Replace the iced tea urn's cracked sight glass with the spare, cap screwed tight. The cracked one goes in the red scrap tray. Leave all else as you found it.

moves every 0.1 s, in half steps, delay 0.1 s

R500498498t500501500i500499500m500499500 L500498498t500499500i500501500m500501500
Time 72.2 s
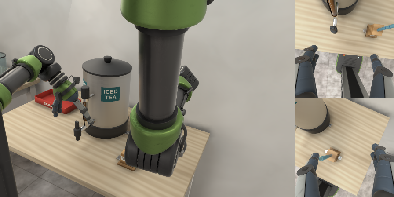C527 R519616458500589546600496508126t500425646i512574647m488574647e511569351 L443617446514597519592495461126t500575645i512426647m488426647e404567357

R490494502498502500500t500509500i500491500m500491500 L492498508t500491500i500509500m500509500
R474486506494508500500t500512500i500488500m500488500 L482496522502498500500t500488500i500512500m500512500
R446472515488516500500t500511500i500489500m500489500 L461492549502494500500t500489500i500511500m500511500
R416456524480526500500t500510499i500490499m500490499 L439488573504492500500t500489500i500511500m500511500
R391446530474534500500t500511500i500489500m500489500 L418484594510488500500t500489500i500511500m500511500
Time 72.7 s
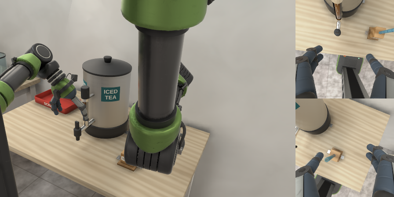C527 R511613460503592540600496500103t500439646i512559647m488559647e509569354 L438616454514597521593495464104t500561646i512440647m488440647e408569363

R377438534472538501500t500511500i500489500m500489500 L402482602516484500500t500489500i500511500m500511500
R371436534472542501500t500512500i500488500m500488500 L394480602522480500500t500489500i500511500m500511500
R371432532474542500500t500511500i500489500m500489500 L390478598528478497500t500489500i500511500m500511500
R371434530474544500500t500511500i500489500m500489500 L388478592530478497500t500489500i500511500m500511500
R371434528474544500500t500511500i500488500m500488500 L386478590532476497500t500489500i500511500m500511500
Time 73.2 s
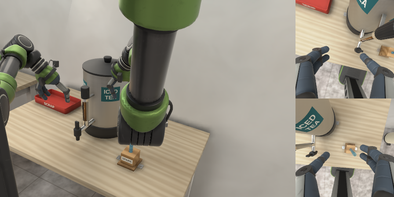C527 R487600467512597519596493474072t500455646i512544647m488544647e504565365 L417612475512593535597497475074t500546646i512455647m488455647e412571374

R368438527474546500500t500512500i500488500m500488500 L388478588532478499500t500489500i500512500m500512500
R366444527476546498500t500503500i500497500m500497500 L392480586532478499500t500488500i500512500m500512500
R368452527478546498500t500507499i500494499m500494499 L409482572528482499500i500508500m500508500
R370460524478546496500t500502499i500498499m500498499 L431486551522486500500t500495499i500503499m500503499
R390468520482538496500t500507499i500495499m500495499 L459490529t500496500i500504500m500504500
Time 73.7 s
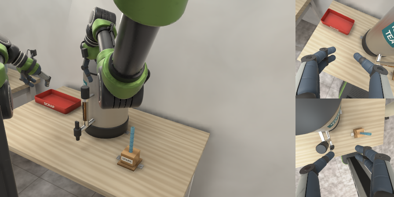C527 R457588473516599495581484444049t500466645i512533646m488533646e489554384 L394608494506582557599499490043t500530646i512470647m488470647e410572385

R416476512488530498500t500501500i500500501m500500501 L482492512506494502500t500497499i500503499m500503499
R452486505494518498500t500504500i500497500m500497500 Lt500493498i500506499m500506499
R480494500t500498501i500500501m500500501 Lt500498500i500501500m500501500
Lt500495499i500503499m500503499
Ri500501500m500501500 Lt500502501i500499501m500499501
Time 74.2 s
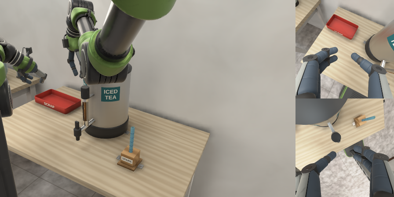C527 R443585475517597484570477432043t500470645i512530647m488530647e479543394 L390607497504580560600500493033t500525645i512475646m488475646e409572387

Rt500499500 Li500500501m500500501
R500498496 Li500500501m500500501
R500498496
L500498496
L502496494
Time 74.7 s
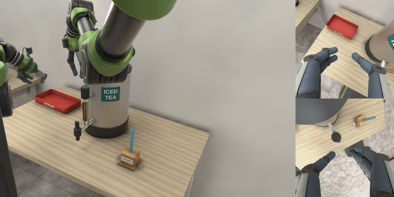C527 R443585475517597485570477432046t500468646i512531647m488531647e479543394 L390607497504580560600500493034t500526645i512475647m488475647e409572387

hold
hold
hold
hold
B498504495
B492513484
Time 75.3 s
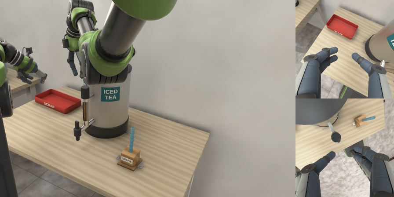C527 R443585475516597485570477432046t500468646i512531647m488531647e479543393 L390607497504580560600500493034t500526645i512475647m488475647e409572387

B485525468
R492498496500500500500 B479537453
B475546443
B472552437
R496500502 B472553436
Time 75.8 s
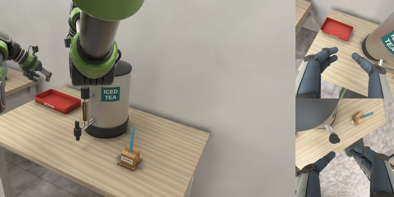C527 R444585475514598482559478422046t500468646i512531647m488531647e464543388 L395606504513580559598500478034t500526645i512475647m488475647e394572394

B474549439
B477542447
B482532459
L508496494 B489520474
B496508489
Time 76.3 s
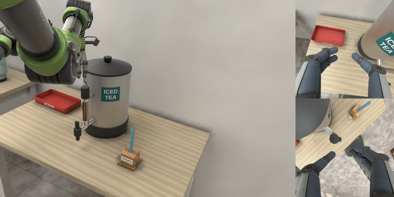C527 R443585476510597480544477413046t500468646i512531647m488531647e451543386 L400607513524580555592500461034t500526645i512475647m488475647e382572403

hold
hold
hold
hold
hold
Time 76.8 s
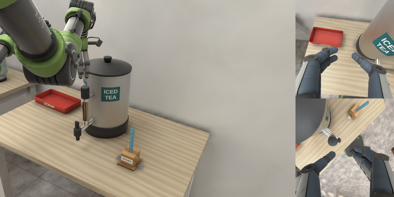C527 R445585475509597480542478412046t500468646i512531647m488531647e449543386 L403606513524580555591501459034t500526645i512475647m488475647e381572405

hold
hold
hold
R502498496
R492502498500498500500
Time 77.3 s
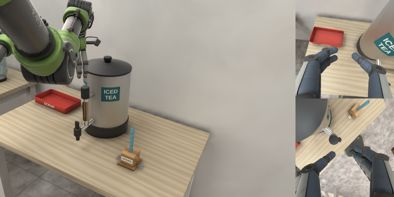C527 R444585476510597480542478412046t500468646i512531647m488531647e449543386 L401607514524580555591500459034t500526645i512475647m488475647e381572405

R480506502502494500500 L498498498
R464516511502488500500
R454522517504486500500
R460522525506488500500
R481520526506492500500
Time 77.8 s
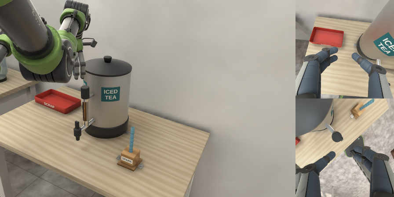C527 R438588478511598482548478415046t500468646i512531647m488531647e446541388 L401607514524580555591500459034t500526645i512475647m488475647e381572405

R516518520504502500500
R542518509500510502500
R550516501498514502500
R542512495496512502500
R524506494
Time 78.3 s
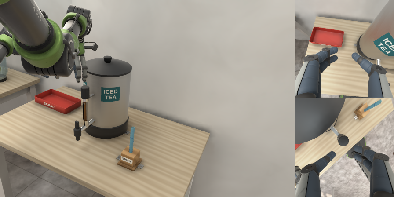C527 R442592482510598482546480414046t500468646i512531647m488531647e448539390 L401607514524580555591500459034t500526645i512475647m488475647e381572405

hold
R502500496
hold
hold
hold
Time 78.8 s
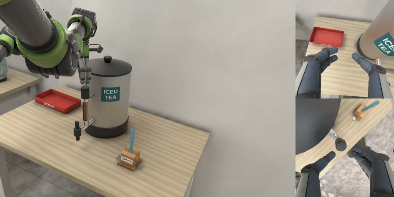C527 R445593481509598481543479412046t500468646i512531647m488531647e450539390 L401607514524580555591500459034t500526645i512475647m488475647e381572405

hold
hold
R498496494
hold
R498496494
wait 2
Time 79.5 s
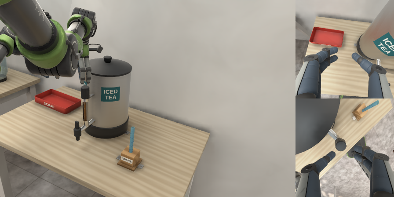C527 R445593481509598481543479412046t500468646i512531647m488531647e450539390 L401607514524580555591500459034t500526645i512475647m488475647e381572405

hold
R504508500500502498500t500502500i500499500m500499500
R506518504500504498500t500506498i500496499m500496499
R506534506500506500500t500502500i500498500m500498500
R506542506500508500500t500506498i500495499m500495499
R504546504500514500500t500498501i500500501m500500501
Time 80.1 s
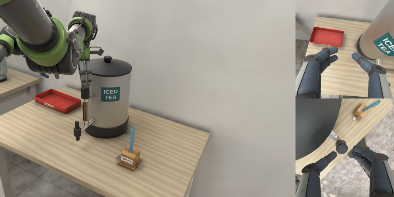C527 R446598482509598480540478411039t500472645i512528646m488528646e450538391 L401607514524580555591500459034t500526645i512475647m488475647e381572405

R502542502502520500500
R500532498502526500500
R500522496502526500500i500501500m500501500
R500512496502518500500
hold
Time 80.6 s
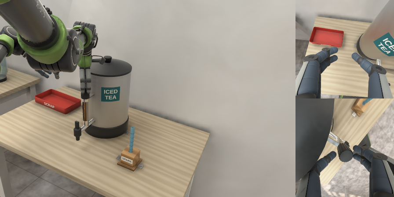C527 R446605483506598479526478406042t500470646i512529647m488529647e450537392 L401607514524580555591500459034t500526645i512475647m488475647e381572405

hold
hold
R500496498t500505500i500495500m500495500
hold
R500496498t500505500i500495500m500495500
Rt500505500i500495500m500495500
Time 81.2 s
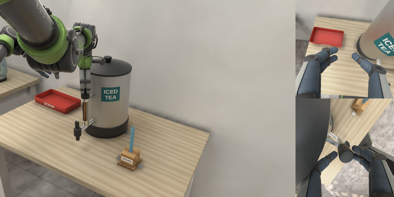C527 R446605483506598480524479405034t500474646i512525647m488525647e450537392 L401607514524580555591500459034t500526645i512475647m488475647e381572405

Rt500505500i500495500m500495500
Rt500504499i500497499m500497499
Rt500515494i500488496m500488496
R500498496500496500500t500525488i500481492m500480492
R498496496498468500500t500525488i500481492m500480492
R498496496496432498500i500480493m500479492
R496496494496396498500t500525489i500479492m500479492
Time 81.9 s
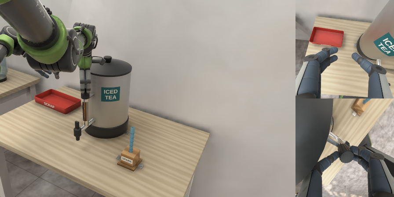C527 R446606483508598479534478408024t500480644i512521646m488521646e450536393 L401607514524580555591500459034t500526645i512475647m488475647e381572405

R496494492496374496500i500478492m500478492
R496494492496362496500t500526488
R498496490496358496500
R500496490496358496500
R502496490498358496500t500525489
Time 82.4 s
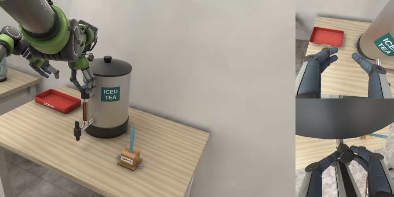C527 R445606483524597491590474466024t500480644i512521646m488521646e450531396 L401607514524580555591500459034t500526645i512475647m488475647e381572405

R504494490500358496500
R506494490500356498500t500524490i500479492
R508494492500356498500
R508494494498358498500
R508494496500358498500t500523490i500480492m500479492
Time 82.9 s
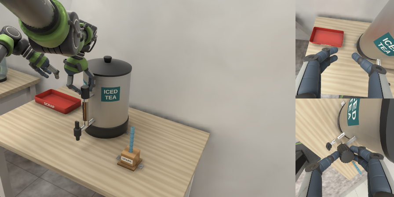C527 R445605482520596519572473564024t500480644i512521646m488521647e450528398 L401606514524580555591500459034t500526645i512475647m488475647e381572405

R508494496500358498500
R510494498502358498500
R508494500500358498500
R508494502500358498500
R506494504500358496500
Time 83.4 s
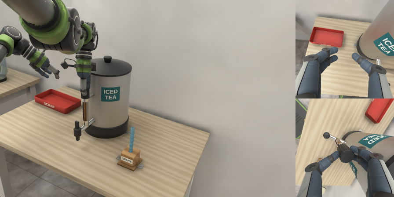C527 R446605482493596526478473594024t500479644i512521646m488521647e449527399 L402607514524580555591500459034t500526645i512475647m488475647e381572405

R504494504500358496500
R504494506500358494500
R502494506500358494500
R500494506502360492500
R498494504502372492500
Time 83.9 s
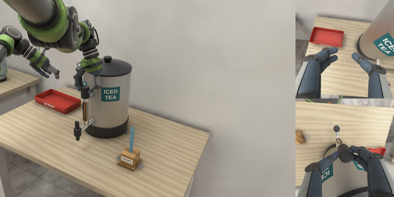C527 R447605482476597505407475526024t500479644i512521646m488521646e448526399 L402607514524580555591500459034t500526645i512475647m488475647e381572405

R498494502504392494500
R498496502504430496500
R500496500502466498500
hold
Rt500522491
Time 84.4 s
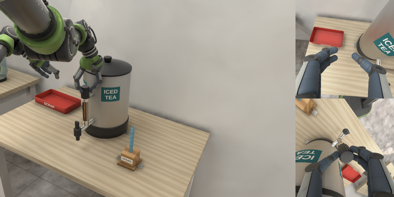C527 R447605483482598490412479457024t500479644i512520646m488521646e447532395 L401606514524580555591500459034t500526645i512475647m488475647e381572405

R500496498502500500500
hold
hold
hold
Rt500517494i500485495m500485495
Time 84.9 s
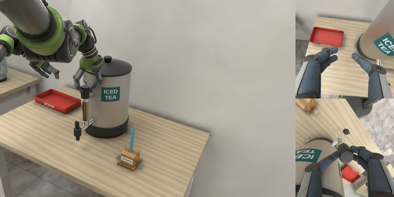C527 R447605483482598490412480456024t500479644i512520646m488521646e447533395 L401607514524580555591500459034t500526645i512475647m488475647e381572405

R500496498500502500500t500506498i500495498m500495498
Rt500499500i500501500m500501500
R500496498500508500500t500498500i500502500m500502500
R500496496500534502500t500497500i500503500m500503500
R502498494500568504500t500496500i500503500m500504500
R502498492500602506500t500495500i500505500m500505500
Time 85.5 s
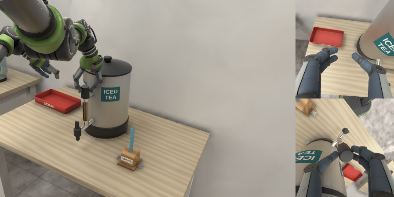C527 R447605483480598493408479467031t500476645i512524647m488524647e447532396 L401607514524580555591500459034t500526645i512475647m488475647e381572405

R502500490500624506500t500496501m500503500
R500498488500636506500
R500498488502640504500i500501500
R500498488502642504500
R498498490502642504500
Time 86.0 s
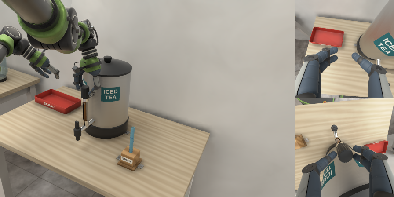C527 R446605482479597515421474556040t500471645i512528647m488528647e448527399 L401607514524580555591500459034t500526645i512475647m488475647e381572405

R498496492502642502500
R496496492502640500500
R494498494500640500500
R494498494500640500500
R494498496500642500500
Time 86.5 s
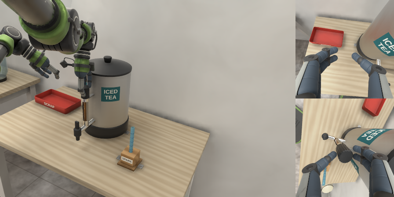C527 R446605482504596528512472595040t500471645i512528647m488528647e449527399 L401607514524580555591500459034t500526645i512475647m488475647e381572405

R496498498500642500500
R496498500500642500500
R498498500500640502500
R498496500500640502500
R500498500502640504500
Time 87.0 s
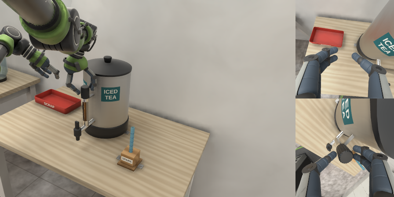C527 R446605483526596509590472534040t500471645i512528647m488528647e449527399 L401607514524580555591500459034t500526645i512475647m488475647e381572405

R500498500502642504500
R502498500504642506500
R502496500504640506500
R502498500506638506500
R502498500506626504500
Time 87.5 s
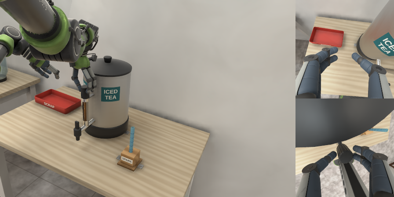C527 R446605483519597484573475437040t500471645i512528647m488528647e450532396 L401607514524580555591500459034t500526645i512475647m488475647e381572405

R502498498506608502500
R500498498506570502500
hold
hold
hold
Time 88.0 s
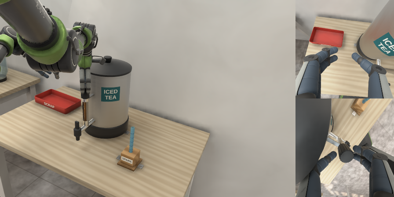C527 R446605483505598480524479405040t500471645i512528647m488528647e450537391 L401607514524580555591500459034t500526645i512475647m488475647e381572405

hold
Rt500505500i500495500m500495500
hold
R500498496498498500500t500505500i500495500m500495500
Rt500505500i500495500m500495500
R500498496500498500500t500501500i500499500m500499500
